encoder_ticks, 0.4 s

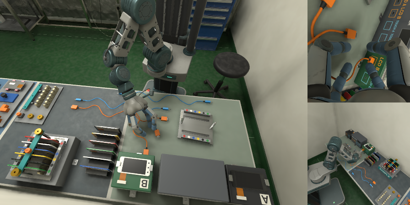R joints -7 40 12 139 -53 16 -20, 583 98 55, 46 62 -64, 84 -6 54, 52, tips 0 -35 157, 36 0 158, 0 35 157, -35 0 157. Torso joints 519. Base. Camera 822 217 689, -51 -18 -84, -34 94 0
1965,2509,2183,3630,1447,2226,1826,52,0,-35,157,36,0,158,0,35,157,-35,0,157,519,0,0,2048

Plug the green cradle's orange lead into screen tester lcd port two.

1877,2604,2151,3686,1469,2165,1838,52,0,-35,157,36,0,157,0,36,157,-36,0,157,519,0,0,2048
